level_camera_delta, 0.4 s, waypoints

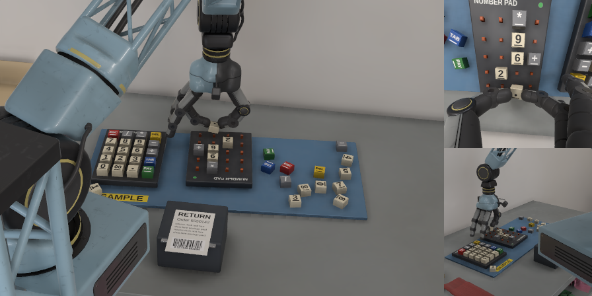R 4 939 1400, -2 100 -1, -100 -2 3, 15, tips 0 -23 159, 30 94 176, 0 16 161, -30 95 176. Camera 998, 2 58 81, 100 -3 0

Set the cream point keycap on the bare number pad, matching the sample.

R501511500500499500485t500509495i500500500m500487493r500500500
